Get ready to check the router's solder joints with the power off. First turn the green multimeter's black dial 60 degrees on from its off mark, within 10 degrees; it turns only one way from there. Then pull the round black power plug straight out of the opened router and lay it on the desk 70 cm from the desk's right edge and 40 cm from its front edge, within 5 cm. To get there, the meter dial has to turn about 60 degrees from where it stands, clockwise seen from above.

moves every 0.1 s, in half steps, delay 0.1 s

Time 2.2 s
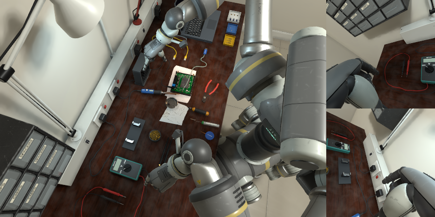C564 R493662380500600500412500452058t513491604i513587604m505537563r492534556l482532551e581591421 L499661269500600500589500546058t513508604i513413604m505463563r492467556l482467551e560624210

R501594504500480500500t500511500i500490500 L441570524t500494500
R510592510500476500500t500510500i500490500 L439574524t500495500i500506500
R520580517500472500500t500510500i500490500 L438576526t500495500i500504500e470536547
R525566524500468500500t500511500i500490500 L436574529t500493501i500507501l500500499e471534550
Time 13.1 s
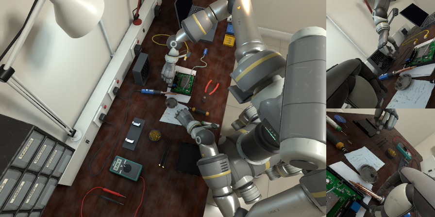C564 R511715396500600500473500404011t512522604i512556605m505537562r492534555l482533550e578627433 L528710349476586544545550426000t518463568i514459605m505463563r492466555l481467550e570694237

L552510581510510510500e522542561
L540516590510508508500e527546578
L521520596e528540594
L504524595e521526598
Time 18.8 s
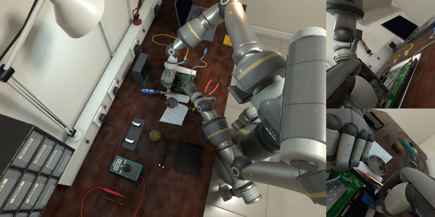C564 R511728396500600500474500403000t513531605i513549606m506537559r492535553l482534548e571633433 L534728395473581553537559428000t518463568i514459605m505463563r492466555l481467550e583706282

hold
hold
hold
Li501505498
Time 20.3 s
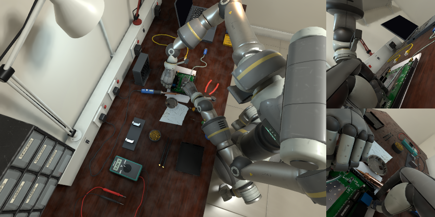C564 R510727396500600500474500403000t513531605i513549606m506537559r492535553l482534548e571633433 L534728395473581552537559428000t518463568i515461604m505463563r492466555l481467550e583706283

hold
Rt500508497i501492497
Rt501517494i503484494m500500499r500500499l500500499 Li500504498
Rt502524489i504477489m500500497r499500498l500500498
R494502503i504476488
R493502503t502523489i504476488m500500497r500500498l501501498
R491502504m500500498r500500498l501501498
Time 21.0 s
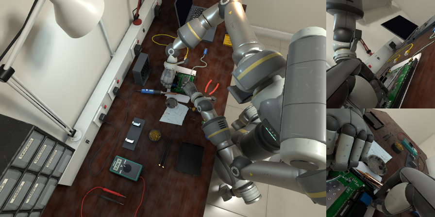C564 R510727396500600500474500403000t514533604i515548605m506537556r491534551l482534546e570634433 L534728395473581552537559428000t518463568i515461604m505463563r492466555l481467550e583706283

R487502505m500500498r500500498
R483502505 Li500504498
R479500506m500501498r500501498l500500498 Li500504498
R478500504 Li500504498
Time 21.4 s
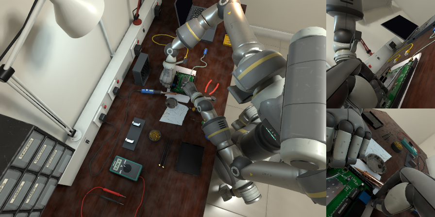C564 R508728397501600500474500403000t514533604i514547605m506537554r492535549l482535545e569634433 L534728395473581552537559428000t518463568i514460604m505463563r492466555l481467550e583706283

R482502503 Li500503498
R489502504 Li500503498
R494500501 Li500503498
Li500502498
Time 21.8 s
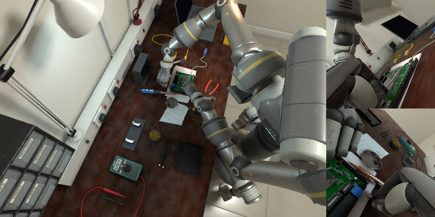C564 R505728397500600500474500403000t513533604i514547605m506538553r492535548l482534543e567635433 L534728395473581552537559428000t518463568i514460604m505463563r492466555l481467550e583706283

Li500502499
Li500501499
R499500504t503521490i504480490r500501499l500501500 L502514498
R493492518t503518493i503483493 L502504498i500500499
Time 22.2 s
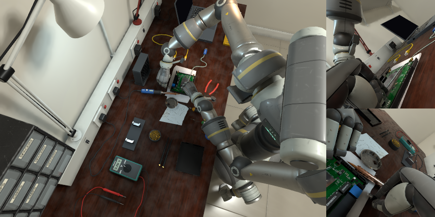C564 R505727397500600500474500403000t512533604i514547605m506538553r492535548l482535543e567635433 L534728395473581552537559428000t518463568i514460605m505463563r492466555l481467550e583706283

R488486535t502515494i502486494 L502490498
R488488553500498500500t502513495i502487495 L504468489i499500499
R491494567500496500500t502512496i502488496 L506448476i499499500
R496498574500496500500t502511496i502489496 L507448454i500499500
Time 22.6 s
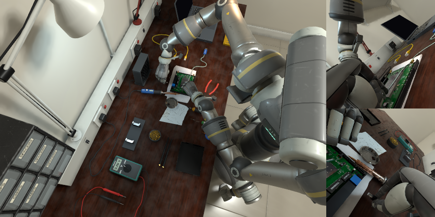C564 R503725405500600500475500403000t512533604i513548605m506538553r492536547l482535543e568635433 L535724394474582551537558427000t518463568i515461604m505463563r492466555l481467550e583706281

R499502578502494500500t502510496i502490496 L507456431
R498502576502494500500 L507462421i500499500
R497502570500496500500t501510497i501491497 L505466422i500499500
R498504564500496500500t501509497 L507472429i500499500
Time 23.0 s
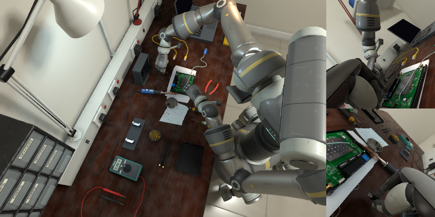C564 R502725422500600500478500402000t513532604i514548605m506538553r492536547l482535543e567637432 L536714380474582551537558427000t518463568i515462604m505463563r492466555l481467550e581707268

R498506553 L506476438i500499500
R499514539502498500500 L504480446i499498501
R499520525 L504482456
R500522512 L502486467i500499501
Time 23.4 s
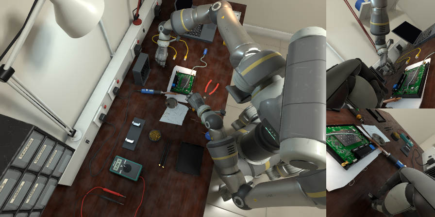C564 R502727434500600500481500402000t513532604i513548605m506538553r492536547l482535543e561641431 L537708364474582551537558427000t518463568i515461604m505463563r492466555l481467550e581707252

R501518504i501491497 L501490475i500499500
R500510500 L501496485
hold
Rt501507498i501493498
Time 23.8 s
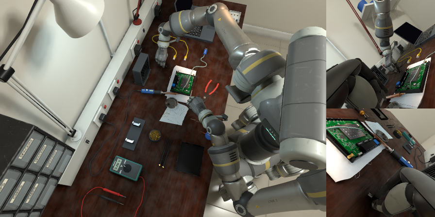C564 R502730435500600500481500402000t513532604i513548605m506538553r492536547l482535543e560641431 L538706360474582551537558427000t518463568i515461604m505463563r492466555l481467550e581706249

hold
Rm500500501r500499501l500499501
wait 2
R502502498
Rm500499501r500500501
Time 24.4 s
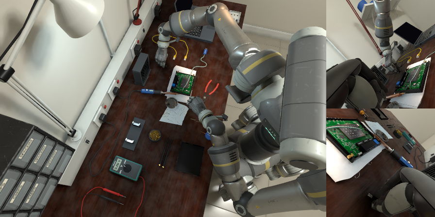C564 R502730435500600500481500402000t512531605i513548606m506538554r492535548l482534544e560641431 L538706360474582551537558427000t518463568i515460604m505463563r492466555l481467550e581706249

R500502500
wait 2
R500500500t501504499i501497499
R500498500t500499500i500499500
R500498500i500501500
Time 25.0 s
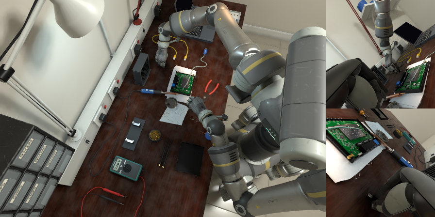C564 R502730435500600500481500402000t513531605i514549606m506537555r492535549l482534544e560641431 L538706360474582551537558427000t518463568i515460604m505463563r492466555l481467550e581706249

R500494500t500499500
R500488500i500501500
R500478500t500499500i500501500
R500462500500504500500t500496500i499505500
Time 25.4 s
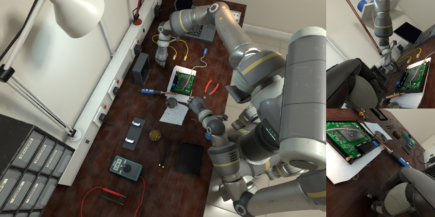C564 R502727435500600500481500402001t512529605i513549606m506537555r492535549l482534544e562640431 L538706360474582551537558427000t518463568i515460604m505463563r492466555l481467550e581706249

R500448500500508500500t500492500i499508500m500500504r500499502l500500502
R500438500500510500500t500490500i499510500r500499504l500500503
R500436500498512500500t500489500i500510500
R500448500498510500500m500500502r500500503l500500502
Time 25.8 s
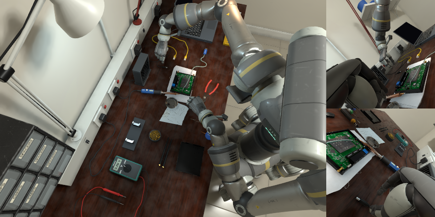C564 R502714435500600500473500404017t512519605i513560606m506537558r492534552l481534546e570635433 L538706360474582551537558427000t518463568i515460604m505463563r492466555l481467550e581706249

R500464500r500500503l501499503
R500482500500502500500m499500504
Rl501499502
R500500500m500500502
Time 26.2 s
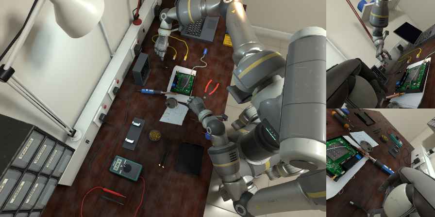C564 R502709435500600500471500404023t512515605i513564606m505537562r492534555l482533549e572634433 L538706360474582551537558427000t518463568i515460604m505463563r492466555l481467550e581706249

hold
hold
hold
hold
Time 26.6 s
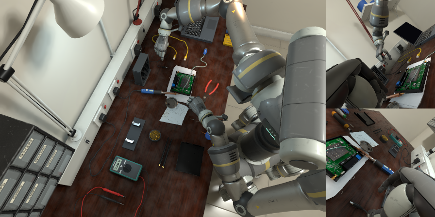C564 R502709435500600500471500404023t512515605i513564606m505537562r492534555l482533550e572634433 L538706360474582551537558427000t518463568i515460604m505463563r492466555l481467550e581706249

hold
hold
hold
hold
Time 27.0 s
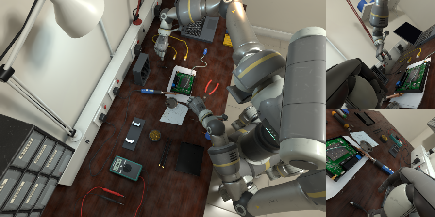C564 R502709435500600500471500404023t512515605i513564606m505537562r492534555l482533550e572634433 L538706360474582551537558427000t518463568i515460604m505463563r492466555l481467550e581706249

done
